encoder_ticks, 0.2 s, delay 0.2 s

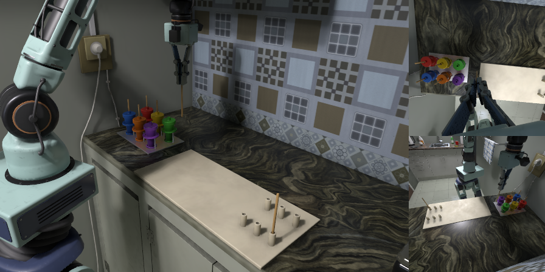R joints 27 27 27 82 -12 75 0, 549 -76 281, 0 0 -100, 1 -100 0, 4. Torso joints 390. Base. Camera -378 -642 560, 81 41 -42, 46 -89 2
2357,2350,2354,2981,1910,2896,2050,4,390,0,0,2048

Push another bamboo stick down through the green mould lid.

2250,2412,2353,2910,1888,2907,2146,0,390,0,0,2048
